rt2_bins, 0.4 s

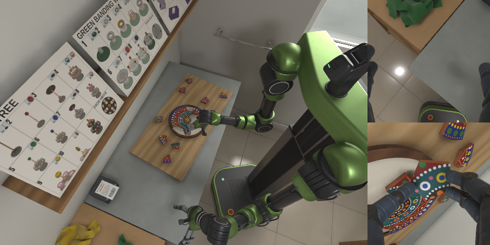R 433 -310 107, 57 -13 -81, 79 36 50, 38, tips 0 -26 145, 12 29 147, -12 29 147. L 575 260 315, 57 4 -82, 7 -100 0, 126, tips 0 75 145, 12 -74 147, -12 -74 147. Base. Camera 579 374 1357, -8 -51 -86, -99 15 0

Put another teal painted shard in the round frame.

0 113 91 122 97 182 194 209 128 128 128 128 128 128 128 128 128 128 128 128 128 128 128 0 128 128 128 128 128 128 128 128 128 128 128 128
